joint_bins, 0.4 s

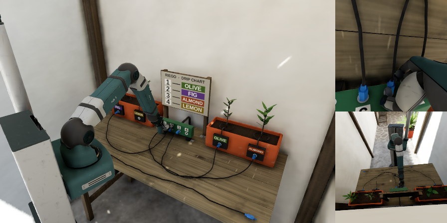R joints -21 61 93 -13 -131, 690 202 57, 92 -14 -37, -23 56 -80, 3, tips 20 33 107, 18 58 109, 6 45 63. Torso joints 739. Base. Camera -147 -739 847, 58 67 -46, 75 -66 -1

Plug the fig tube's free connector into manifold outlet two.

127 125 136 123 129 0 128 128 128 128 128 128 128 128 128 128 128 128 128
